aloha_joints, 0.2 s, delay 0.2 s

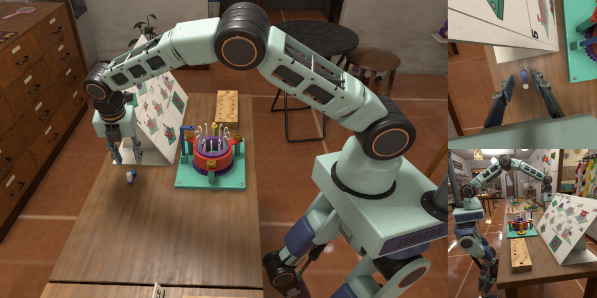R joints 16 52 -18 69 3 58 76, 569 -333 934, -6 -20 -98, -96 26 0, 45. Torso joints 378. Base. Camera 532 463 1573, -24 -74 -63, -95 30 0
[0.286, 0.909, -0.321, 1.209, 0.059, 1.007, 1.326, 0.32, 0.378, 0.000, 0.000, 0.000]

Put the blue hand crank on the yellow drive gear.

[0.285, 0.936, -0.320, 1.215, 0.066, 0.977, 1.337, 0.29, 0.378, 0.000, 0.000, 0.000]
